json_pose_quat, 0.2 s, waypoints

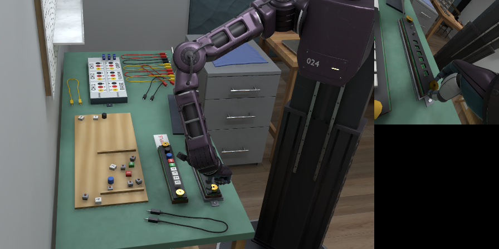R 325 -183 46, 0 0 -100, -99 11 0, 13, tips 12 22 104, 13 58 105, 6 37 62, -8 33 55, -18 33 51. Base. Camera 1223 226 896, -73 -42 -54, -54 84 7
{"arm": {"position": [0.325, -0.183, 0.046], "rotation": [0.002, -0.666, 0.746, 0.001], "gripper": 0.013, "thumb": [0.012, 0.022, 0.104], "index": [0.013, 0.058, 0.105], "middle": [0.006, 0.037, 0.062], "ring": [-0.008, 0.033, 0.055], "little": [-0.018, 0.033, 0.051]}, "base": [0.000, 0.000, 0.000]}

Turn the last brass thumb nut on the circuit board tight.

{"arm": {"rotation": [0.002, -0.608, 0.794, 0.001], "gripper": 0.008, "thumb": [0.012, 0.025, 0.104], "index": [0.013, 0.055, 0.105]}}
